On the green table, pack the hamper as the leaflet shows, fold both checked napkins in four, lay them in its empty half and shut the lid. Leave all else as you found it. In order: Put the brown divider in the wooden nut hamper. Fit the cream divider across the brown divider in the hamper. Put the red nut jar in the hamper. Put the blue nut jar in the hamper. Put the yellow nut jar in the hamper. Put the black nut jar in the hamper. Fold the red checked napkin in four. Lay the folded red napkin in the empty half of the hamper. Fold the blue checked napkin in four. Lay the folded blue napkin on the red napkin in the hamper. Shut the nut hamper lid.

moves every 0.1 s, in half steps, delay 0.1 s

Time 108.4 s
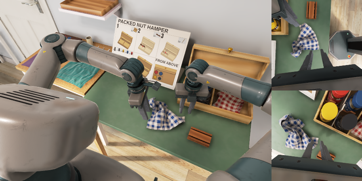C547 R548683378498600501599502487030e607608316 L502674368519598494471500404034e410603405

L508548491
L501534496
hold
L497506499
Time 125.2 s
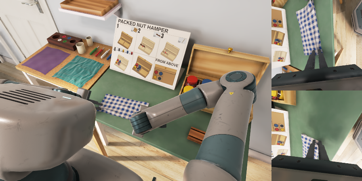C547 R495693376500582557469554422014e574611349 L439694398539582541469554422014e329624373

R500496494498500501500 L501494496498500501500
R496492489492500502500 L496490489492500502500
R493484479483500506500 L493482477483500507500
R490476470472500511500 L489472466472500511500
R491466467464500514500 L488462464463500514500
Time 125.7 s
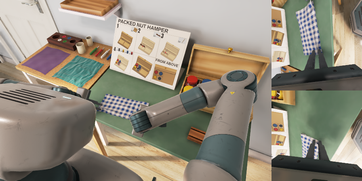C547 R494693375499584554469551420014e575610349 L438693397538584539469551420014e329623373

R493454473457500516500e533432472 L490452470457500518500
R494446481456500519500e536428469 L496444480456500519500e533448538
R496438489454500519500 L498438488454500519500e541448541
R496430493454500519500 L501430491453500517500e543446541
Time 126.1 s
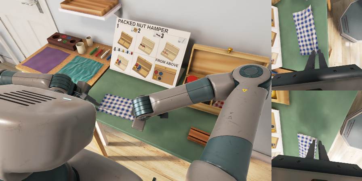C547 R493687370493593535465531411014e580601345 L436687393530593520465530411014e332617376

R498426494456500519500 L502424493455500517500
R509428495465494516500 L505428496463492514500
R529440493477480507500 L507442502476480510500
R553458487490468501500 L509464508486466509500
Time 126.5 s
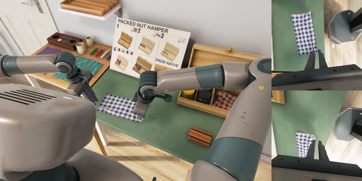C547 R493676370484598512464506407014e584592340 L436676392521598497464505407014e338609382

R569474486499458496500 L510482511492456507500
R579486485502454493500 L511492515496452506500
R582490486502450493500 L512496517496450506500
R584492485504450492500e547498449 L512498517496450508500
